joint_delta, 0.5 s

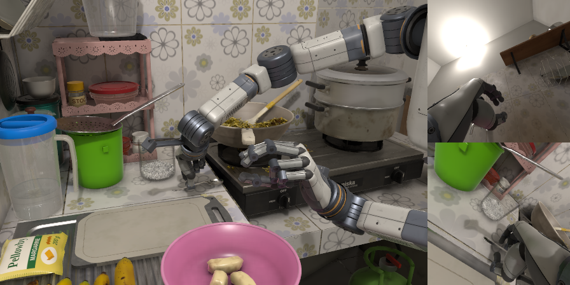R joints 69 33 -95 57 51 -92 122, 497 -345 23, -10 -6 -99, -2 -100 7, 10, tips 18 29 107, 18 65 107, 6 43 75, -10 40 66, -21 39 60. L joints 39 18 -94 88 -87 -92 126, 473 -14 209, 98 -18 0, -4 -22 -97, 20, tips 15 -29 124, 23 -65 125, 6 -64 125, -10 -41 66, -21 -39 60. Torso joints 603. Camera 686 485 455, -28 -89 -35, -96 30 0

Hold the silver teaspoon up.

R484612497655497480494501t500500500i500500501m499500500r500500499l500500500 L500500500500500500500501t500500500i501500500m501499500r500500500l500500500
